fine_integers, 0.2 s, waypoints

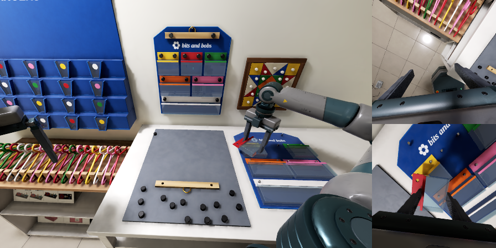R 384 -616 876, 1 1 -100, -100 -2 -1, 72. L 608 156 1018, 0 0 -100, 0 -100 0, 128. Base. Head -35 33. Camera 127 -53 1342, 69 -48 -55, -57 -82 0
38365,-61637,87644,-22395,21851,-25,7231,60779,15551,101822,-31405,-21,30,12800,0,0,0,-6112,5748

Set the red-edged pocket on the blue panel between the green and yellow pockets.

34884,-68380,87605,-17301,26183,-67,6929,60768,15557,101830,-31410,-21,14,12800,-4,1,4,-6091,5763
